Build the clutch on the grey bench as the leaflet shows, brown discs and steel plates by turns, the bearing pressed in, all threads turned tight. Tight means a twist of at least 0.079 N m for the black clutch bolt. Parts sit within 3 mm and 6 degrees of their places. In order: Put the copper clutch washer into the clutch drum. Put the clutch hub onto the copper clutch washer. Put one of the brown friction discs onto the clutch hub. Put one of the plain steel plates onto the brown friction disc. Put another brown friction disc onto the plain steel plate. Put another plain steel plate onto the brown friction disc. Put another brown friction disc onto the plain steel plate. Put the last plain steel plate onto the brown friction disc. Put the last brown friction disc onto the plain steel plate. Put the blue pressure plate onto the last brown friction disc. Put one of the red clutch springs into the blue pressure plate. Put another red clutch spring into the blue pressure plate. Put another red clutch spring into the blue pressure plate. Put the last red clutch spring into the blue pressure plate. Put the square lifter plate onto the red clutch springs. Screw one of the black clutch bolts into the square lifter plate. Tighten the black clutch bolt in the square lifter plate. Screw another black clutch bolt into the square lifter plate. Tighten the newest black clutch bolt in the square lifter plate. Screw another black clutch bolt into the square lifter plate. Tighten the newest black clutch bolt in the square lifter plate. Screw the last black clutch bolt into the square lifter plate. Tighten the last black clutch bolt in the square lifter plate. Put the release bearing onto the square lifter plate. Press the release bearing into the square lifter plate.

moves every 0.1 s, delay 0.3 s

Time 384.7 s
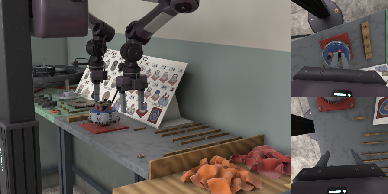C512 R489596638500600500583500556066e531492588 L450597687499600500480500598009e419502749

L498502498500500501500
L497502499500497501500
L497503499500497500500
hold
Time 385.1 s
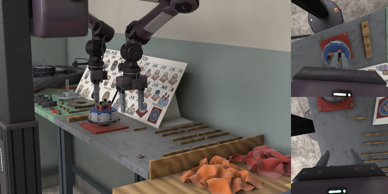C512 R489596638500600500583500556066e531492588 L450597687499600500482500598009e419502749

L497502499499502501500
L497502500499504501500
L497502500500502501500
L497502500500498501500
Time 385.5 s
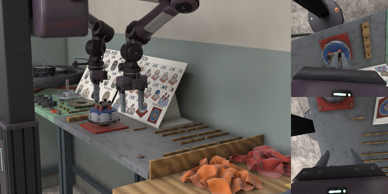C512 R489596637500600501583500556066e531492588 L450597687499600500480500598009e419502749

L498503500500496501500
hold
L498502500500501500500
L499502500500504500500
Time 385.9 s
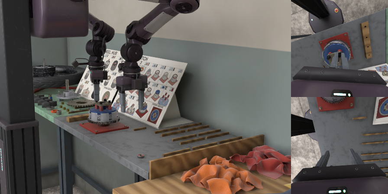C512 R489596637500600501583500555066e531492588 L449597687499600499480501598009e418502749

hold
L499503499500499501500
L499503498500496500500
L499502498500497500500
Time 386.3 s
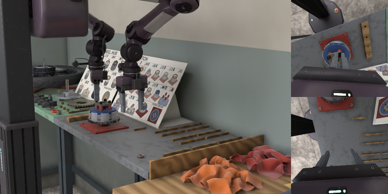C512 R489596638500600500583500556066e531492588 L450597687499600499483501598009e418502749

L499502498500500500500
L498502498500503500500
L497502498500503500500
L498502498499500501500
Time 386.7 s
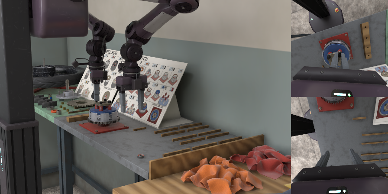C512 R489596638500600500583500556066e531492588 L450597687499600499479500598009e419503749

L497502498499497501500
L497502499500497500500
L497502499500500500500
L497502499500503501500
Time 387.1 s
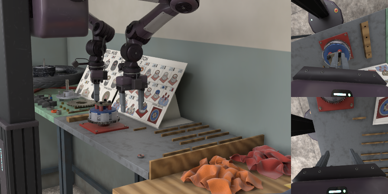C512 R489596638500600500583500556066e531492588 L450597687498600499481500598009e419503749

L498503499499503501500
L497503499499501501500
L497502499500498500500
L498502499500496500500
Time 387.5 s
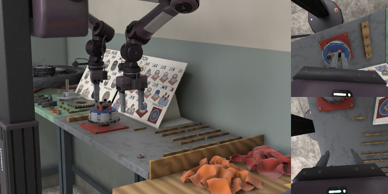C512 R489596638500600500583500556066e531492588 L450597687499600500482500598009e419503749

L498502499500498501500
L497503499500502501500
L498503499500504501500
L498502499
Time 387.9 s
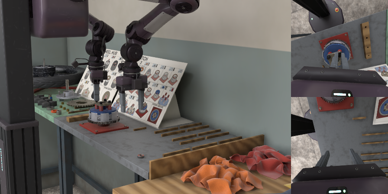C512 R489596638500600500583500555066e531492588 L450597687499600499479501598009e418503749

L497502499500498500500
L498502499500496500500
hold
L497503499499501501500
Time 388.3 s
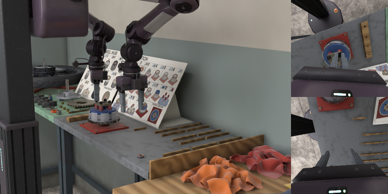C512 R489596638500600500583500556066e531492588 L450597687499600500482500598009e419503749

L497503499499504501500
hold
L497502499500499500500
L497502499500497500500
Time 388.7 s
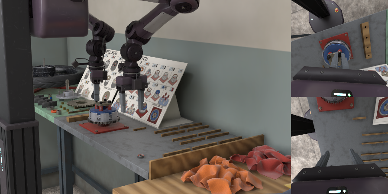C512 R489596638500600500583500556066e531492588 L450597687499600499481501598009e418503749

L497502499500497501500
L497503500500500501500
L497503500500503501500
L497502500500503501500
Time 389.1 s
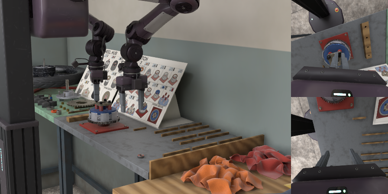C512 R489596638500600500583500555066e531492588 L450597687499600499480501598009e418503749

L497502500500501501500
L498503500500497500500
L498503500500496500500
L498503500500499501500
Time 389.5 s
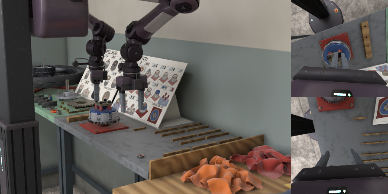C512 R489596637500600501583500556066e531492588 L449597687499600499482501598009e418503749

L499502500500503501500
L499502499500504500500
L498503499500501500500
L498503498500498500500
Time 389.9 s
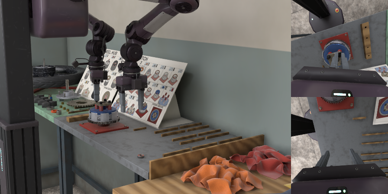C512 R489596637500600501583500556066e531492588 L450597687498600499480501598009e418503749

L499502498500496500500
L498502498500498501500
L497502498500502501500
L497502498500504500500
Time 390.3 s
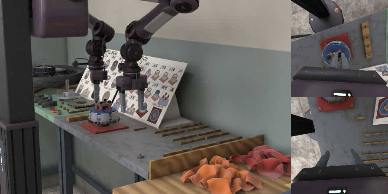C512 R489596638500600500583500556066e531492588 L450597687499600499480501598009e418503749

L497502499
L496502499499499501500
L496503499499496501500
L497503500
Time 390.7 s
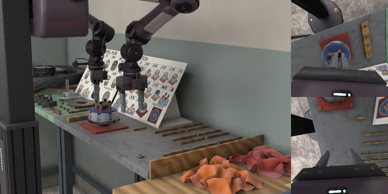C512 R489596638500600500583500556066e531492588 L450597687499600500482500598009e418503749

L497502500500501501500
L497502500500504501500
hold
L497503500500500500500
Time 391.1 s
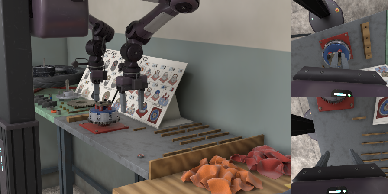C512 R489596637500600501583500556066e531492588 L449597687499600499479501598009e417503749

L498503499500497500500
L498503500500496501500
L497502500500499501500
L497502500500503501500
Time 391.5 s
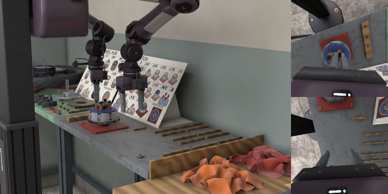C512 R489596637500600501583500555066e531492588 L449597687499600499481501598009e417503749

hold
hold
L498502499500524500500
L498502499500548500500
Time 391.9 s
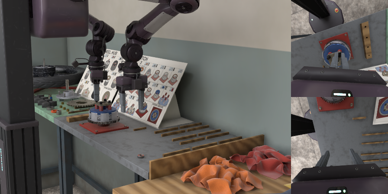C512 R489596638500600500583500555066e531492588 L449597687499600499481501598009e417503749

L497502499499556500500e508491500
L497502499499557500500
L497502499499557500500
L497502499499557500500e509489499
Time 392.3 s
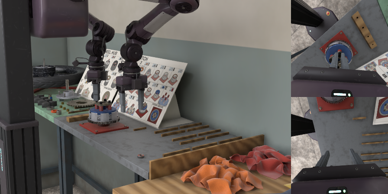C512 R489596638500600500583500556066e531492588 L450597687499600499527501596009e419502749

L497502499499558500500
L497502499499558500500
L498502499499557500500e509490498
L498502499499558501500
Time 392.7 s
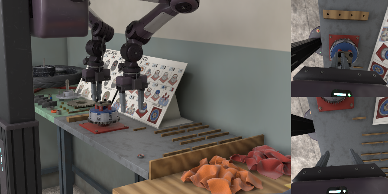C512 R489596638500600501583500555066e531492588 L449598687499600500591501541009e422498749

L497502499499557501500
L497502499499557500500e510488497
L497502499498557500500
L498502499498558500500e500498500
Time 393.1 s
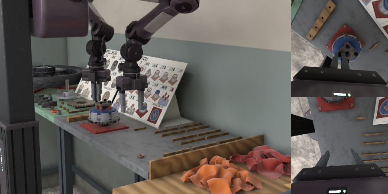C512 R489596638500600500583500556066e531492588 L450598687499600500590501457009e427493748

L498502499499558500500
L497502499499558500500e500501501
L498502499499558500500
L498502499499557500500e498503501
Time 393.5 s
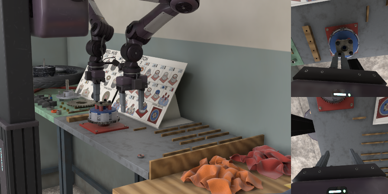C512 R489596638500600500583500556066e531492588 L449598687499600499525500403009e429489747

L498502499498557500500
L497502499498557500500e498500501
L497502499499558500500e499502501
L498502499499558500500e497504502
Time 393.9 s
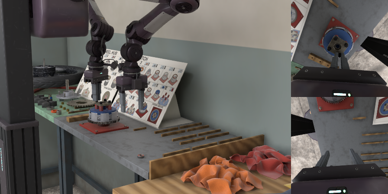C512 R489596638500600501583500555066e531492588 L449598687499600500442499419009e430489747

L498502499499558501500e499503501
L497502499499553501510
L497502499499533500508
hold
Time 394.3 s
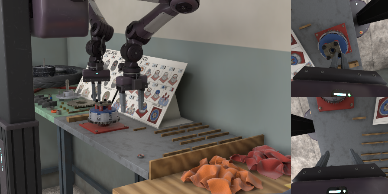C512 R489596638500600501583500556066e531492588 L450598687499600500400499493009e430489747

L497501499499502501500
hold
L500500500
L500500500500496500500
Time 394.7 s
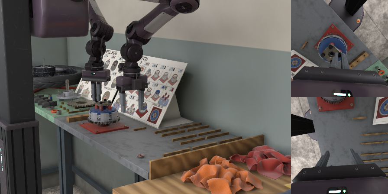C512 R489596637500600500583500555066e531492588 L449598687499600500405499532016e430488747

L500500499500476500500
L499500499501455500500
L499500500501445500500
L499499500501443500500e492509502
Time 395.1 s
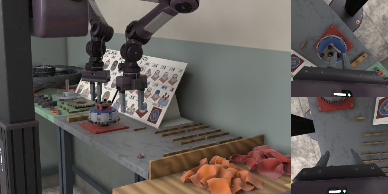C512 R489596638500600500583500556066e531492588 L449598687498600499403498525017e430488747

L499499500501443501500
L499500499501444501500
L499500499501444500500
L499500500501443500500
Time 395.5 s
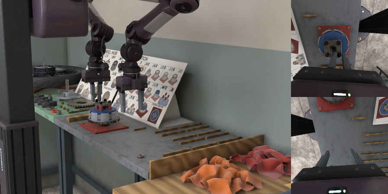C512 R489596638500600500583500556066e531492588 L449598687498600499416498445017e426493748

L499500499501443501500
L499500500502443501500e496508500
L500499500502443500500
L500499499501444500500
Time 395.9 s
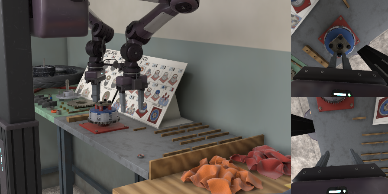C512 R489596638500600500583500556066e531492588 L449598687498600499488499401017e422498749

L499500499501444500500
L499500500501443500500e495507499
L499500499501443501500
L499499499501444501500
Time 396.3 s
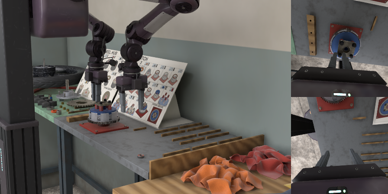C512 R489596638500600500583500555066e531492588 L449598687498600499568500427017e419502749

L499500499501443500500e499500500
L499500499501443500500
L499500500501444501500e499502499
L499500500501443501500e504497500
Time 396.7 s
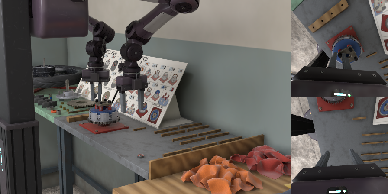C512 R489596638500600500583500556066e531492588 L449598687498600499600502505017e416506748

L499500500501443501500
L500499499501443500500e498503499
L499499499501444500500e503496500
L499500499501448500483
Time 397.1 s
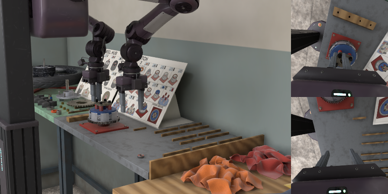C512 R489596638500600500583500556066e531492588 L449598687498600499560502580017e416505748

L499500499501467500500
hold
L499499500
L499500500500504500500e502496501
